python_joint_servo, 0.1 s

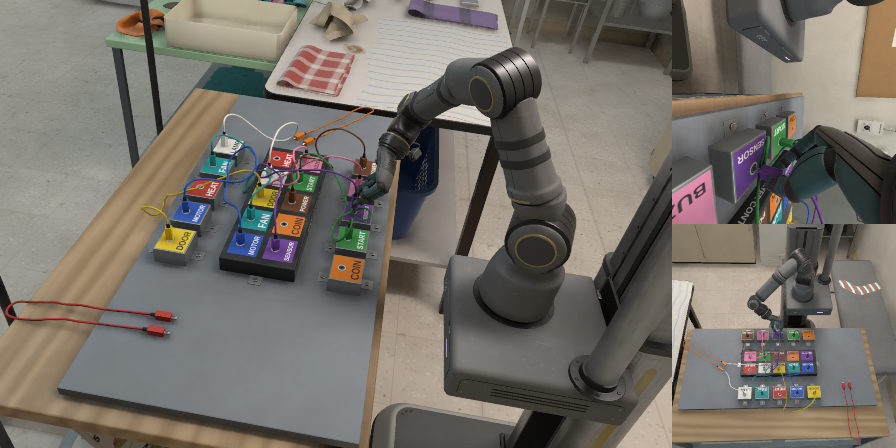R joints 16 24 -39 115 -121 -88 -21, 378 -157 88, 65 14 -75, -22 97 -1, 3, tips 14 26 105, 14 47 105, 5 38 52. Torso joints 524. Base. Camera 348 775 780, 6 -77 -63, -99 -15 9
arm.servo_j([0.283, 0.423, -0.685, 2.003, -2.103, -1.531, -0.364])
arm.gripper.move(0.003)
arm.move_thumb(0.014, 0.026, 0.105)
arm.move_index(0.014, 0.047, 0.105)
arm.move_middle(0.005, 0.038, 0.052)
torso.move(0.524)
base.move(0.000, 0.000, 0.000)

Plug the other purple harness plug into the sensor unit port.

arm.servo_j([0.277, 0.421, -0.682, 2.013, -2.099, -1.521, -0.367])
arm.gripper.move(0.000)
arm.move_thumb(0.015, 0.038, 0.101)
arm.move_index(0.015, 0.036, 0.101)
